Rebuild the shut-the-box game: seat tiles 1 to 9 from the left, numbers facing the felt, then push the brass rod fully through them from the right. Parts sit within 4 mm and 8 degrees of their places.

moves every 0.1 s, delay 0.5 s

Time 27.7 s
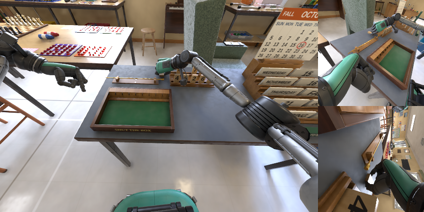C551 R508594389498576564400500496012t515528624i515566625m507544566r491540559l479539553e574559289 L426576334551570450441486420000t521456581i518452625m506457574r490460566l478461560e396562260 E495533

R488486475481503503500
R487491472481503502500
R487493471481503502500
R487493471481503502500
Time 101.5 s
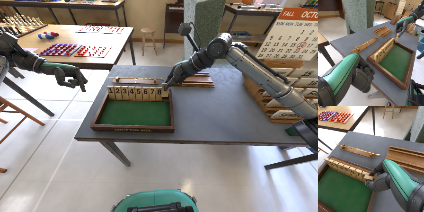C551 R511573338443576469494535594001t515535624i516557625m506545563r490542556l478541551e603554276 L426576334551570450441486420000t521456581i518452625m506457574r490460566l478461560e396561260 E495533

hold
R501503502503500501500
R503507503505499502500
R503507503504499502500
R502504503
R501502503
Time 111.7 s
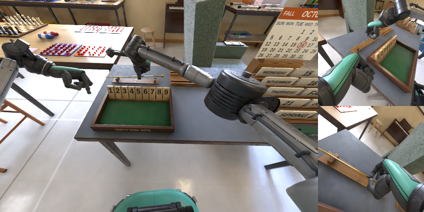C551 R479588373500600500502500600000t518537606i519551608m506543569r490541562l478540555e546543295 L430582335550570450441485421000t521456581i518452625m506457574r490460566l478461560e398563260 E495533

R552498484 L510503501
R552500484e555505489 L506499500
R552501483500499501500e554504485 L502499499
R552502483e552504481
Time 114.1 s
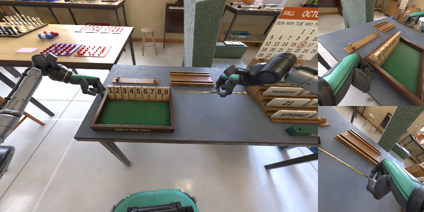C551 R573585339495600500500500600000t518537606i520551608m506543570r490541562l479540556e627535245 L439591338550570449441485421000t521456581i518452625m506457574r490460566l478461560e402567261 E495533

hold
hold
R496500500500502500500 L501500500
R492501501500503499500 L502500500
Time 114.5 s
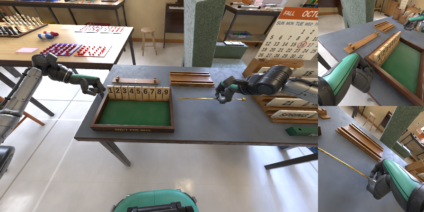C551 R574592336495600500500500600000t518537606i520551608m506543570r490541562l479540556e627535242 L439591338550571449441485421000t521456581i518452625m506457574r490460566l478461560e402567261 E495533

R489502502500503499500 L502500500
R489502502501503498500 L502499500
R491502501 L502499499
R493501500 L503499499
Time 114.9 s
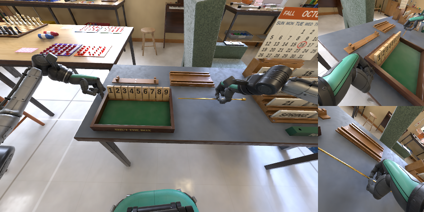C551 R574592336495600500500500600000t518537606i520551608m506543570r490541562l479540556e628535242 L439591338550571449441485421000t521456581i518452625m506457574r490460566l478461560e402567261 E495533

hold
L502500500
R500499500
hold
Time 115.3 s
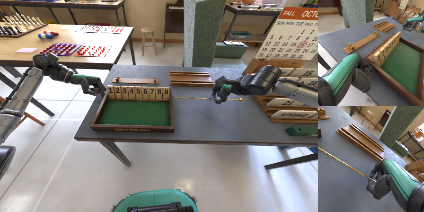C551 R570593336497600501505499600000t518537606i520551608m506543570r490541562l479540556e626537245 L439591338550570449441485421000t521456581i518452625m506457574r490460566l478461560e403568261 E495533

hold
Li499499500
hold
R500499499
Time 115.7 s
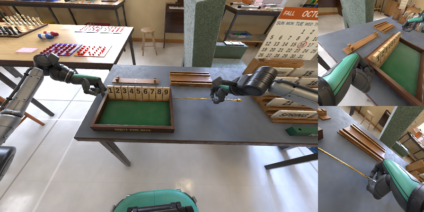C551 R569593336497600501505499600000t518537606i520551608m506543570r490541562l479540556e626538247 L440591338550571450441485421000t521456581i518453624m506457574r490460566l478461560e403568261 E495533

R500499499499500500500
R500499499 Li500498501
hold
hold
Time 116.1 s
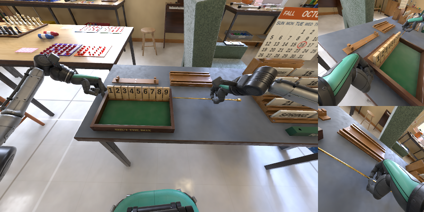C551 R569593336497600501505499600000t518537606i520551608m506543570r490541562l479540556e626538247 L440592338550570449441485421000t521456580i517453624m506457574r490460566l478461560e403568261 E495533

R499500499 L501499500
L502499500
R498500499 Li499499500
R498500499
R497500500
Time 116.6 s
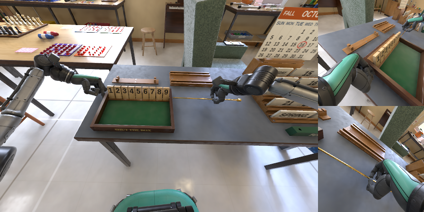C551 R569593336497600500505500600000t518537606i520551608m506543570r490541562l479540556e626538247 L440592338550571449441485421000t521456580i518453624m506457574r490460566l478461560e403568261 E495533

R496499500 Li499498501
R497499500 Li499497501
Li499498501
hold
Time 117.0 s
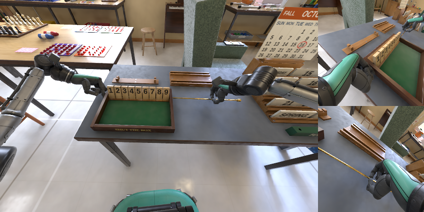C551 R568593336497600500505500600000t518537606i520551608m506543570r490541562l479540556e626538247 L441591338550571449441485421000t521456580i517453624m506457574r490460566l478461560e403568261 E495533

hold
R494499500
R488498500
R480498500
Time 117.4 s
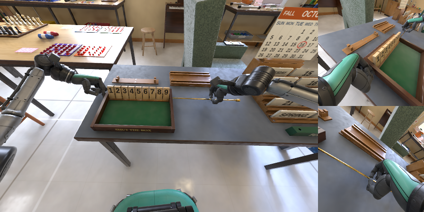C551 R567593336497600500505500600000t518537606i520551608m506543570r490541562l479540556e625538248 L441591338550571449441485421000t521456580i517453624m506457574r490460566l478461560e403568261 E495533

R476499500t501505498i501495496e493504515
R473499500
R474498500t501507497i501493495m500500499r500500499l500500499 Li499497501
R473500499
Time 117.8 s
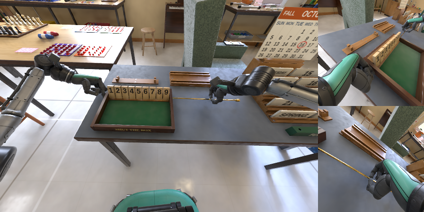C551 R566594336497600500505500600000t518537606i520551608m506543570r490541562l479540556e625539248 L441591338550571449441485421000t521456580i517453624m506457574r490460566l478461560e403568261 E495533

R473499500
R475499500t502508496i502491494m500501499r499501499l500500499 Li499496501
R479498500 Li499495502
R487498500t502510496m500500499r500501499
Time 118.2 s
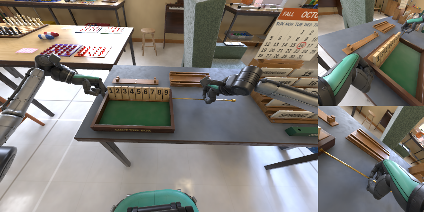C551 R559594336497600500505500600000t517537606i520551608m506543570r490541562l479540556e623541254 L441592338550571449441484421000t521456580i517453624m506457574r490460566l478461560e403568262 E495533

Rt502510495i502490493m500500499r500500499 Li499494502
R498499500 Li499496501
Rt502511494i502489492m500500499r500500499l500501499
Rt502512494i502488492m500500499r500501498
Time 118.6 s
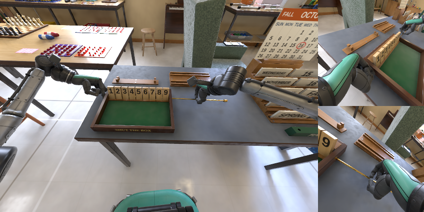C551 R548594337497600500505500600000t517537606i519551608m507544568r490541561l479540555e618545261 L440592338550571449441484421000t521456580i518454624m506457574r490460566l478461560e403568262 E495533

R495499500 Li499496502
R489498501t502513493i502487491m500500499l500500499
R481498501t503513492i503486489m500500499 Li499497501
R476499501 Li499495501
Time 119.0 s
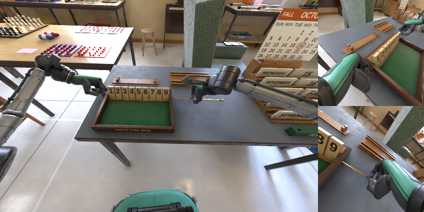C551 R545594337497600500505500600000t517537606i519551608m507544567r490542560l479540555e617546263 L441592338550571449441485421000t521456580i517453624m506457574r490460566l478461560e403568262 E495533

R474499500t503514491m500501499r500500499l501501499
R473499500t503515491i503485488m500501498e484504518 Li499494502
R473499499
R472498499i504484487r500501499l500500499 Li499493502
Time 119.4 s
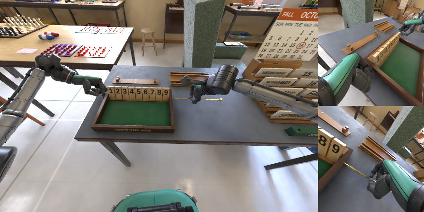C551 R543594337497600500505500600000t517538606i519551609m507544566r490542558l478541553e615547265 L441592338550571449441485421000t521456580i517453624m506457574r490460566l478461560e403568262 E495533

R475498500t504516491m500500499 Li499492502
R478498500500499501500
R486498499
Li498492502
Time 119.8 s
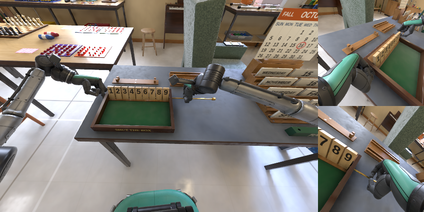C551 R534593337497600500505500600000t517538606i519551609m507545565r490542558l479542552e610549271 L440592338550571449441484421000t521456580i518454624m506457574r490460566l478461560e403568262 E495533

Li498491502
hold
R499498500t503512493i503487490r500500499 L501500499i498491503
Rt501504498i501495497
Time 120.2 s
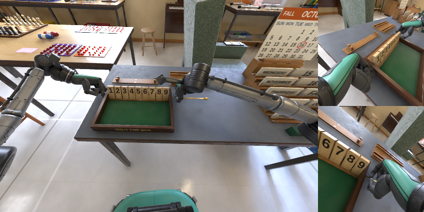C551 R524593337497600500505501600000t516538606i519551609m507545563r490543557l478542551e603551276 L440592338550571449441484421000t521456580i517454624m506457574r490460566l478461560e403568261 E495533

Rt500499500i500501500r500500501
Rr500500501 Li498491502
Rt500498500i500502500 Li498491502
Rt500498500i499502500 Li498491502
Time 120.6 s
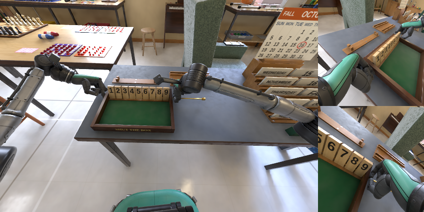C551 R523593337496600500504501600000t517538606i519551609m507545563r490543557l478542551e603551277 L441592338550571449441485421000t521456580i517453624m506457574r490460566l478461560e403568261 E495533

Rt500494500i499508500m500499502r500499501l500499501 Li499496501
Rt500490500i498512499m500500503r500498504l500499503
Rt501491501i499511499m500498507r500500504l500499503 Li500499500
Rt501496500m500499507r500499504l501499506
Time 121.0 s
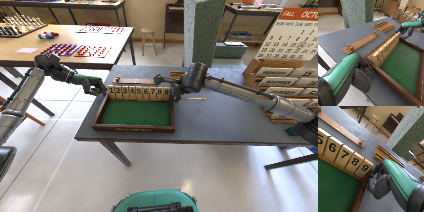C551 R523593337496600500504500600000t516537607i519553609m507545563r490543557l478542551e602551277 L441592338550571449441485421000t521456580i517448625m506457574r490460566l478461560e403568262 E495533

Rm500500506r499500503 Li500501500
Rm499501504l501499504 Li500502500
Rr500500502 Li500503499
Rr500500502
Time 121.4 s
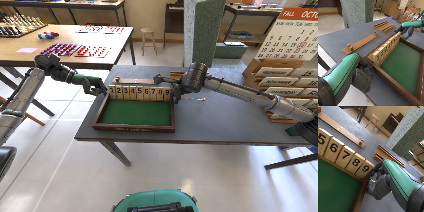C551 R523593337496600500504500600010t516529607i518563608m507544565r490541560l478540553e602551277 L441592338550571449441485421000t521456580i516445626m506457574r490460566l478461560e403568261 E495533

R501498500m500500501 Li501504499
R508495499r500499501 Li500501500
R518492499r500499501 Li500502500
R531493499 Li500502499
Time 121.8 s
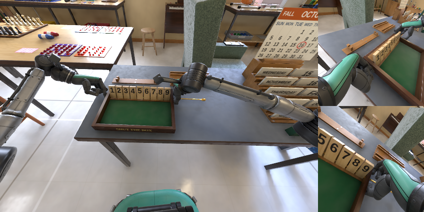C551 R523593337496600500504500600013t517527607i517567608m506544573r490541563l479539559e602551277 L441592338550570449441485421000t521456580i516447626m506457574r490460566l478461560e403568261 E495533

R542494499
R549497499e531485469 Li500501500
R550498499e530483466
R551500499e527483465
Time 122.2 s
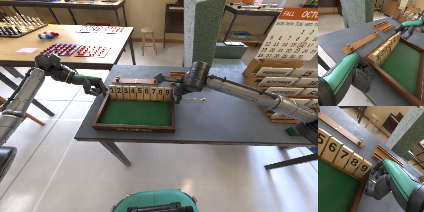C551 R525592337496600500504500600013t517527607i517567608m506544574r490541565l479539559e603551277 L441592338550570449441485421000t521456580i517450625m506457574r490460566l478461560e403568261 E495533

R548501498
R537506493500499498500
R523509488501498497500
R510512486500498497500
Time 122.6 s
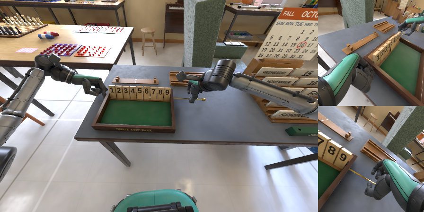C551 R542590337496600500504500600013t517527607i517567608m506544574r490540566l479539559e614546267 L441592338550570449441485421000t521456580i517451625m506457574r490460566l478461560e403568261 E495533

R503510487500499498500
R501506492500499498500
R500502497
R500500500
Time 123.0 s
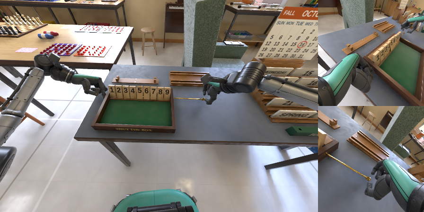C551 R558591336497600500504500600013t517527607i517567608m506544574r490540566l479539559e623540253 L441591338550570449441485421000t521456580i517452625m506457574r490460566l478461560e403568261 E495533

hold
hold
R502503503500501501500 L501499500
R503506506500502501500 L502499500
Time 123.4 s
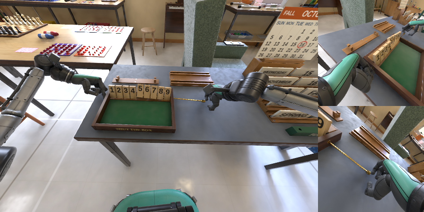C551 R561595331501600500501500600014t517527607i517567608m506544574r490540566l479539559e625539249 L441591338550570449441485421000t521456580i517452625m506457574r490460566l478461560e403568261 E495533

R501507507 L503500500
R497505505500501500500 L503500500
R494501501
R492498498
